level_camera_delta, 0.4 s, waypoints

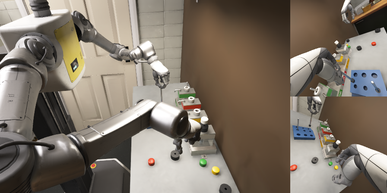R 104 516 430, 0 100 0, 68 -1 73, 42, tips 14 21 134, 26 79 135, 7 80 136, -11 43 71. L 56 547 871, 7 99 -8, -66 11 74, 0, tips 18 -40 122, 19 -59 123, 7 -48 73, -11 -44 64. Base. Camera 1615, -4 57 82, 100 7 0

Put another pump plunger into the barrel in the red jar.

R500500500500500500501t500500500i500500500m500500500r500501500 L580450510484500486500t501490496i502510495m500500496r500499497 B500500500
